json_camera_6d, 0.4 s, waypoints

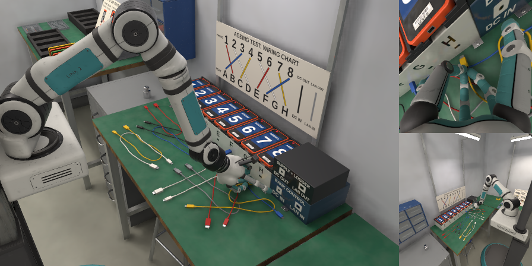R 155 164 1228, 56 44 70, -65 76 4, 3, tips 0 -8 144, 95 -30 142, 7 7 145, -8 6 145, -95 -31 143. Base. Camera 861, -1 -82 -57
{"arm": {"position": [0.155, 0.164, 1.228], "rotation": [0.512, 0.478, -0.714, -0.649, 0.759, 0.043], "gripper": 0.003, "thumb": [0.000, -0.008, 0.144], "index": [0.095, -0.030, 0.142], "middle": [0.007, 0.007, 0.145], "ring": [-0.008, 0.006, 0.145], "little": [-0.095, -0.031, 0.143]}, "base": [0.000, 0.000, 0.000]}

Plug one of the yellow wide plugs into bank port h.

{"arm": {"position": [0.153, 0.158, 1.222], "rotation": [0.512, 0.479, -0.713, -0.650, 0.759, 0.043], "gripper": 0.000, "thumb": [0.000, -0.003, 0.147], "index": [0.113, -0.037, 0.129], "middle": [0.002, 0.003, 0.149], "ring": [-0.002, 0.003, 0.149], "little": [-0.113, -0.036, 0.129]}, "base": [0.000, 0.000, 0.000]}
